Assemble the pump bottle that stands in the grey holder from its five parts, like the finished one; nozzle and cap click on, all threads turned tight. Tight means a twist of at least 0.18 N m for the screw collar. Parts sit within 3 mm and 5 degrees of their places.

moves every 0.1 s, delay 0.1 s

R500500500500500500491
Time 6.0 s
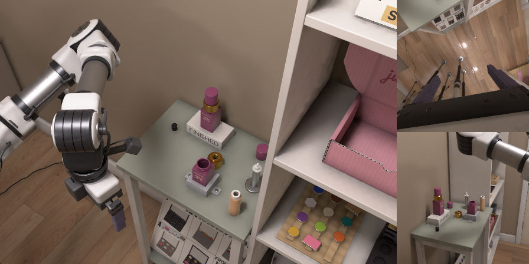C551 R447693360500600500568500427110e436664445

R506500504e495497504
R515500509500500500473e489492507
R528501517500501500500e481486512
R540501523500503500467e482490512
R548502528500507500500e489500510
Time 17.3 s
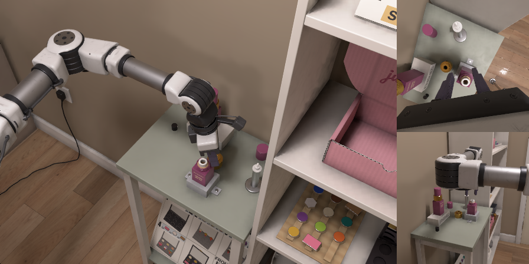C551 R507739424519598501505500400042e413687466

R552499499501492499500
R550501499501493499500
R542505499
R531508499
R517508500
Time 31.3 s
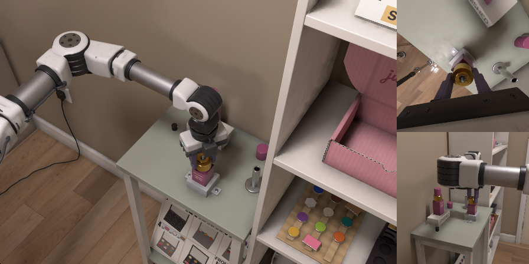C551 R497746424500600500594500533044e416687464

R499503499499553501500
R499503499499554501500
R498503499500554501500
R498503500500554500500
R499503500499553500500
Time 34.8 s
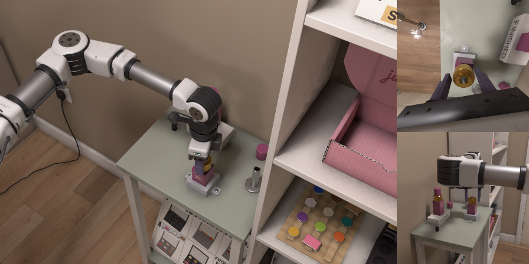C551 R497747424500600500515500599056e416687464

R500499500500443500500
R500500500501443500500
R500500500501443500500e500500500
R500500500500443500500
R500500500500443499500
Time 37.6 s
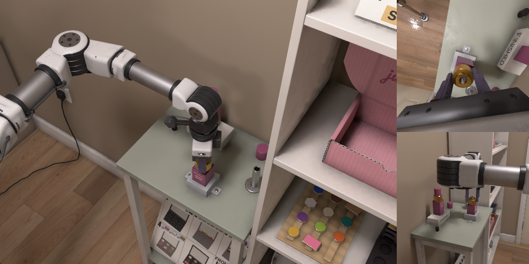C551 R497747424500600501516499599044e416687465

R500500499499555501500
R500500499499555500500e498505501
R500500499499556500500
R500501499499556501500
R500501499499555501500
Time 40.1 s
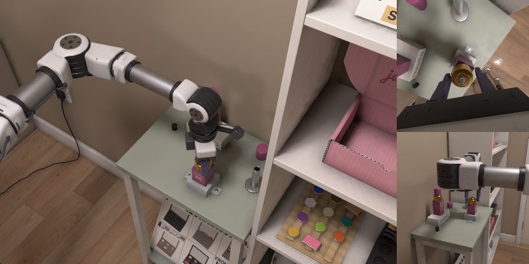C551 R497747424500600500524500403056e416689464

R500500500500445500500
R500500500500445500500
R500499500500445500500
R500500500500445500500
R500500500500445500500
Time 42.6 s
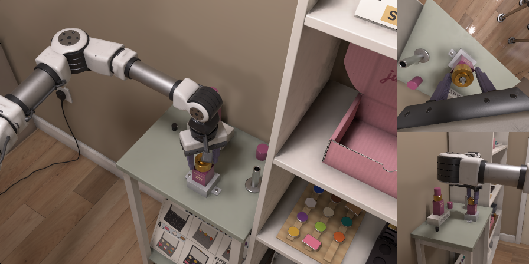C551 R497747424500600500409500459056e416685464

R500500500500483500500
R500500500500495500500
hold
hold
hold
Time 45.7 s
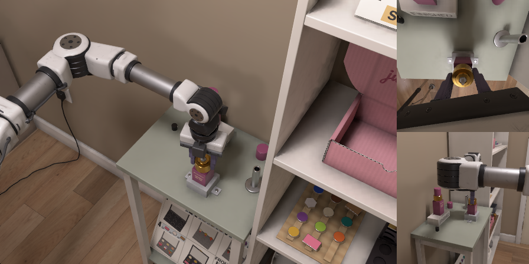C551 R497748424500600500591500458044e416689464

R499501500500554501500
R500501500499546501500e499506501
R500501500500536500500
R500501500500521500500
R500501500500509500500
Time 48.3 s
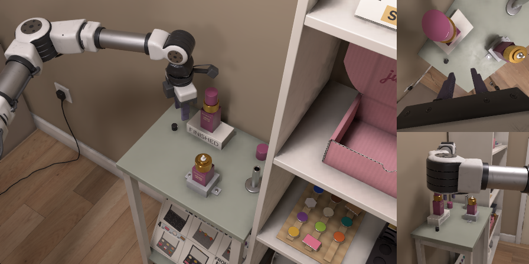C551 R481735460500600500540500408037e393683472

R485538536500496500500e482523504
R488545527
R492548518501499500500
R496542510501499500500
R498534504
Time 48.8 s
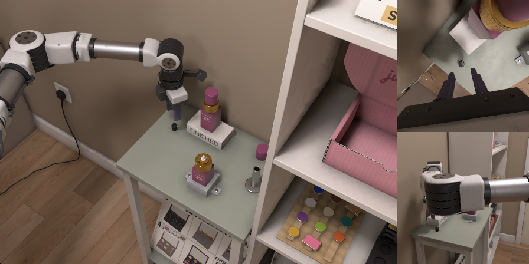C551 R475756475500600500544500410037e385694474

R499520502
R500509500
R500502500
hold
hold
hold
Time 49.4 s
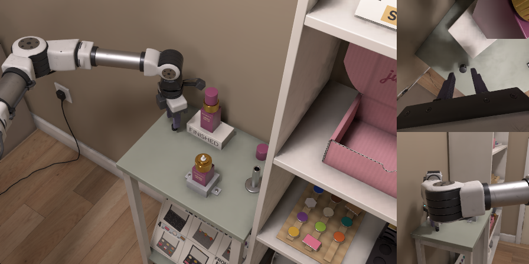C551 R475764476500600500545500411037e384699473

hold
R500507500
R500515500
R500519500
R501518500500500500475
R500512500
R500505500
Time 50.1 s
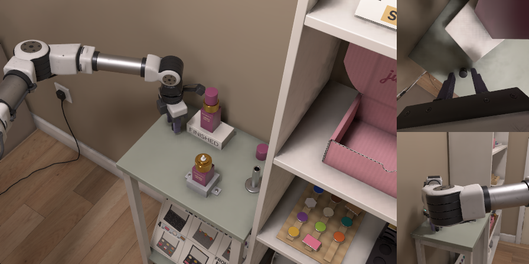C551 R475770476500600500545500411037e385702473

R500501500
hold
hold
hold
hold
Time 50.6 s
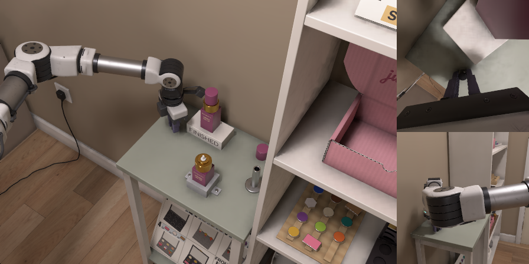C551 R475772476500600500545500411018e385702473

R500500500500500500494
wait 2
R500489500
R500476499
R501460498500498500500e499483502
R503451495500497500500e501480501
R505445490500495500500
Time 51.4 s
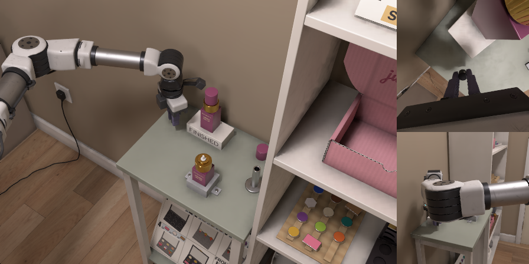C551 R475760475500600500546500411018e385698474

R508446482500493500500
R511453473500492500500
R515458465499491500500
R519470457499491500500
R521481451500491501500
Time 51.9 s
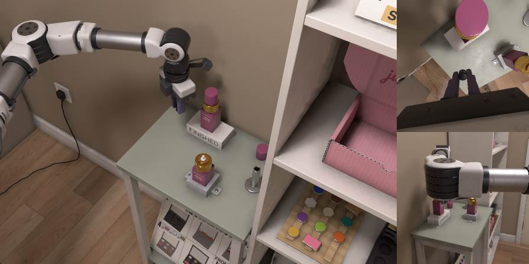C551 R481735462500600500557500418018e389686473

R522491447500491500500
R523496446500492500500
R523500446499494500500
R522502448500496500500
R518505457
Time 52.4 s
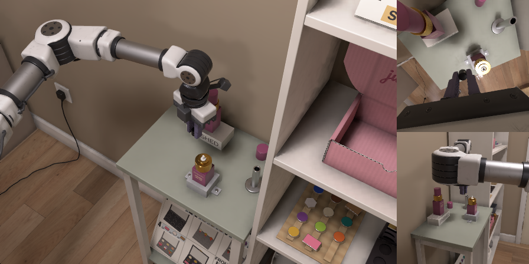C551 R492732435500600500568500427018e407682468

R513508468
R507507483
R503505493
R500502499499499500500
hold
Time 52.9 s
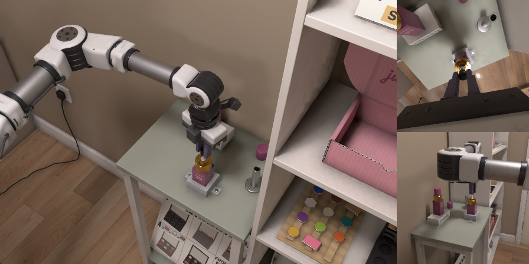C551 R497735424500600500569500427018e416682464

R500500501
hold
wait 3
R500505500
R499509501
R499511501
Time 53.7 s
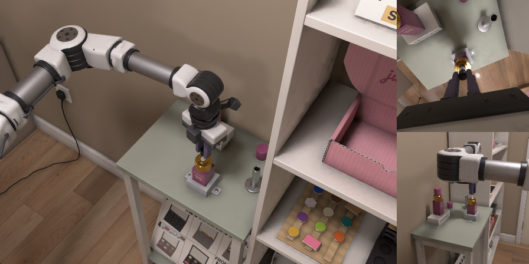C551 R497736424500600500569500428018e416683464

R500509501
R500508500
R500510500
R500512500
R500513500
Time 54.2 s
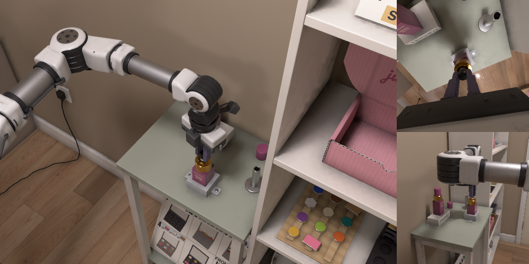C551 R497739424500600500569500428018e416685464

R500510500
R500509500
R500506500
R500501500
R500498500
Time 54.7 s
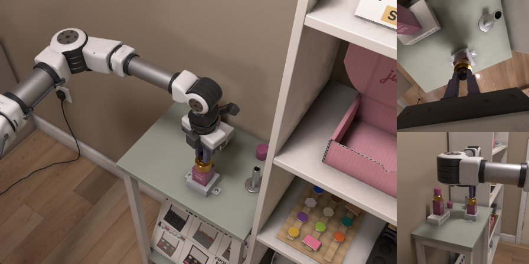C551 R497740424500600500569500428018e416685464

R500496500
hold
R500497500
hold
hold
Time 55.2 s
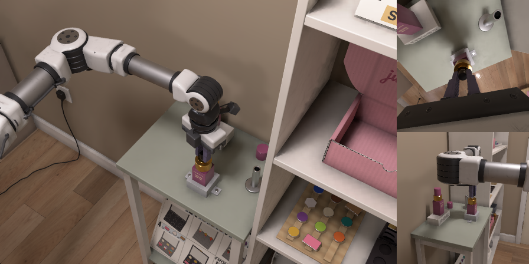C551 R497739424500600500569500428018e416685464

hold
R500499500
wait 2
R500502500
R500504500500500500519
hold
R500501500
hold
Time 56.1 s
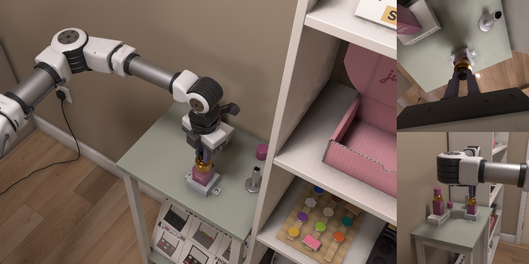C551 R497740424500600500569500428018e416685464

hold
hold
hold
hold
R500490500
R503481502
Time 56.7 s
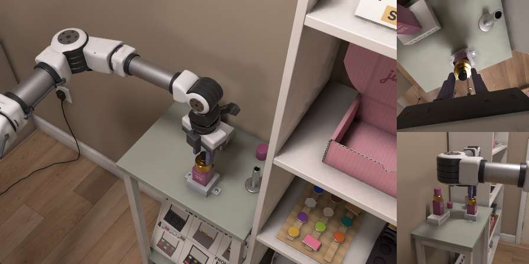C551 R497740424500600500569500428037e416685464

R512475507501500499500
R522476513502500498506
R534482519502500498500
R543490524503500497513
R548498527504500496500
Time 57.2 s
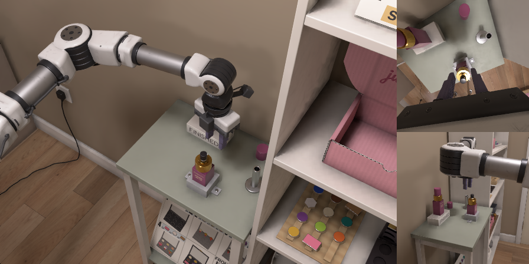C551 R507729430502600502569500428037e420679461

R548503528505500495515
R547510527505501495500
R545518526505501495500
R541528523505500495500
R535536520505500495500
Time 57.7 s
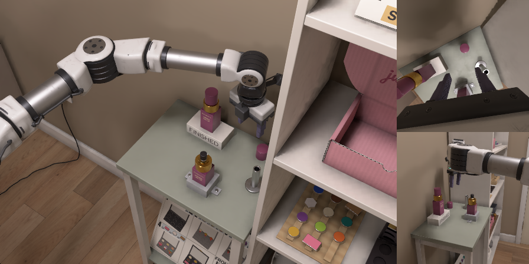C551 R529732443508599508569500427056e435680451

R526543515504500496500
R518547511503500497500
R510542506
R505533503
R501520501501500499500
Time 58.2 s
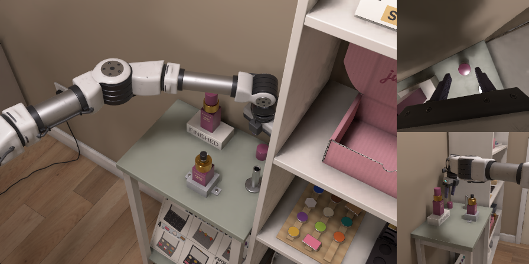C551 R541754450513598513569500428056e443691443

R500510500
R500504500
hold
hold
hold
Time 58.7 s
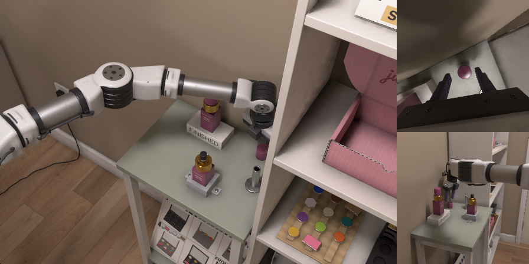C551 R542758450514598514569500428056e443694443

hold
R500509499
R500519498
R500526498
R500525499500501500475
R500517500
hold
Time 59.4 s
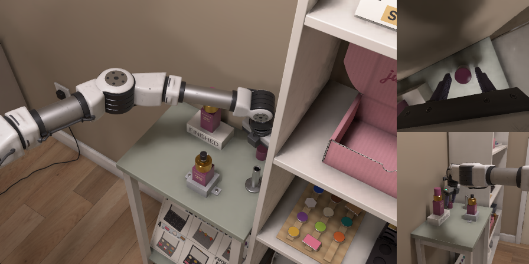C551 R542766449514598514569500428056e444698442

R500501500
hold
hold
hold
hold
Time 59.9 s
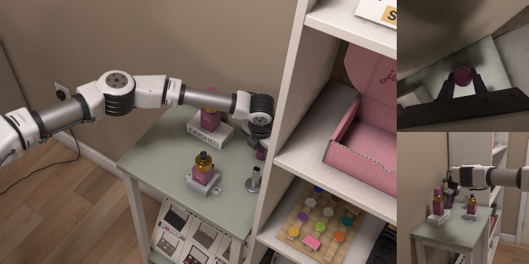C551 R542769450514598513569500427036e444699442

R500500500500500500494
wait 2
R500490500
R500477500
R499461499
R496452498500499500500
R493446496
R489446494e488476512
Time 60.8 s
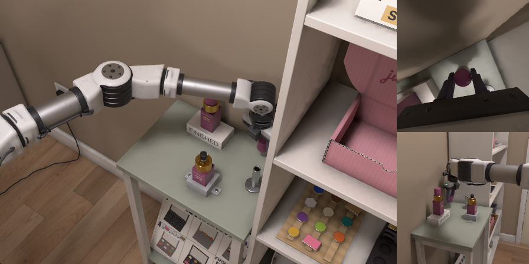C551 R541755449515598514569500427036e442692444

R482448490
R474453486
R465463481
R458474477
R453486474
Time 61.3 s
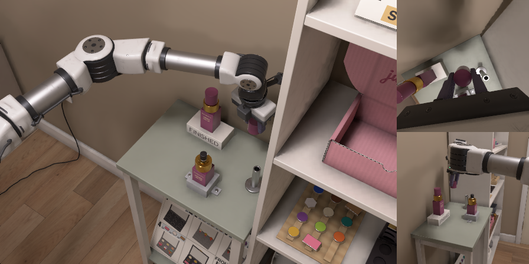C551 R532732444515598514569500428036e433679453

R451495473499500501500
R450500472
R452502473
R460505477
R470508483
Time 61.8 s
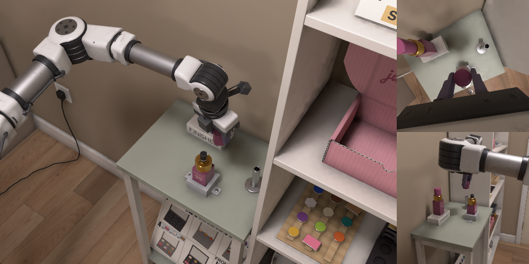C551 R506726429515598515569500427036e417675463

R483508490
R494506496499500500500
hold
R500502500
hold
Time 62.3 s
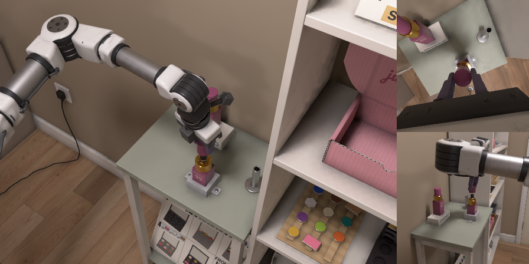C551 R497729425514598514569500428036e413676465

hold
hold
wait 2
R500509500
R500519499
R500522499
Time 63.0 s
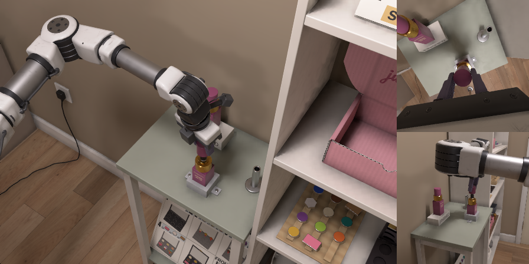C551 R497732425514598514569500428036e413676465

R500518499
R500514500
R500511500
R500509500e501509500
R500509501
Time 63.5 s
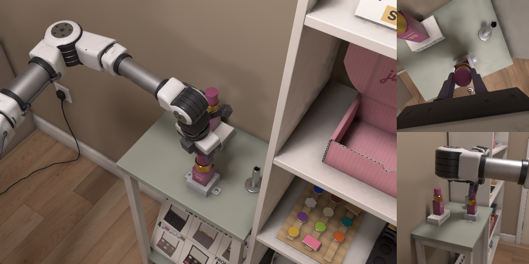C551 R498739424515598514569500428036e413680466

R500510501
hold
R500505500
R500501500
R500498500
R500496500
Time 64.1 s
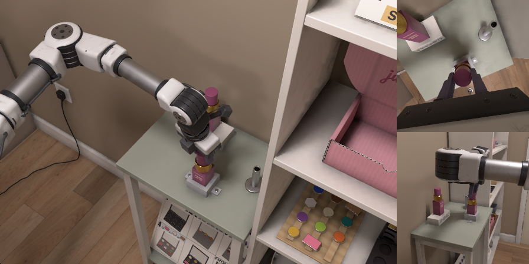C551 R497739425515598514569500428036e413682466

R500495500
hold
hold
hold
hold
hold
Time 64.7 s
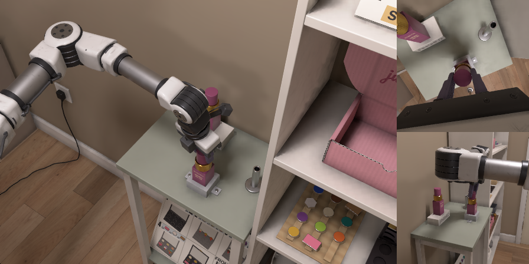C551 R497738425514598514569500428036e413681466

hold
R500502500
R499504500500500500520
hold
R500501499
hold
R500500500
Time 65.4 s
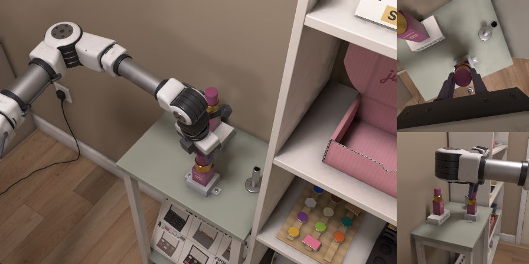C551 R497739425515598514569500428036e413681466

hold
R500498501
R500490500
R500479500
R500465500
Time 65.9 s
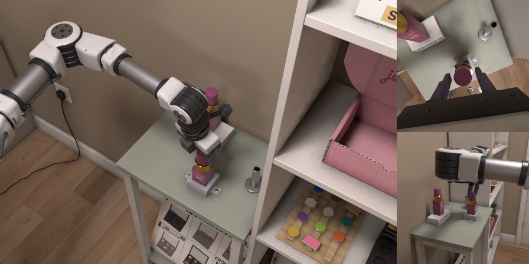C551 R497738425515598514569500428056e413681466

R500457500
R501459500
R500467500
R500480500
R500491500
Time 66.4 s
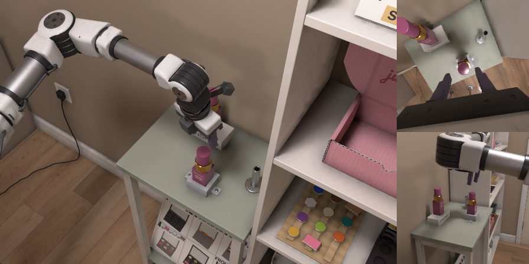C551 R497719424515598514569500427056e412671464

R501498500
hold
R500500500
hold
hold
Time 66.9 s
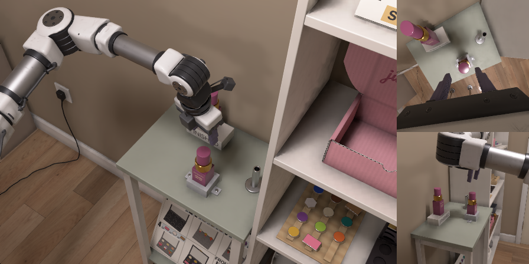C551 R497717424514598514569500427056e413670464

hold
hold
hold
hold
hold
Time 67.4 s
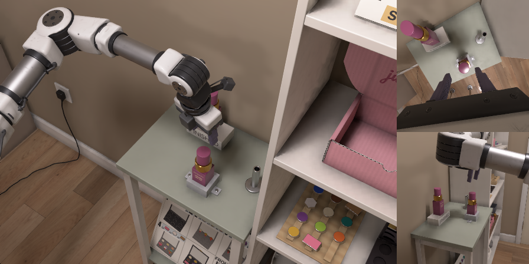C551 R497717424514598514569500427056e413670464

done
